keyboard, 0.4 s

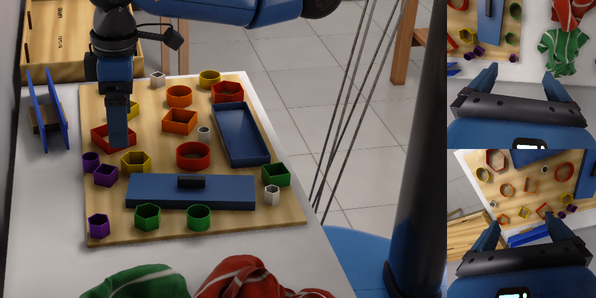R -124 535 1431, 0 100 0, 8 0 -100, 94. L -152 572 984, 0 100 0, 8 0 -100, 94. Base. Camera 1550, 1 53 85, 100 -2 0

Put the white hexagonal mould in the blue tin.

L> r1 B 27 -28 6.4
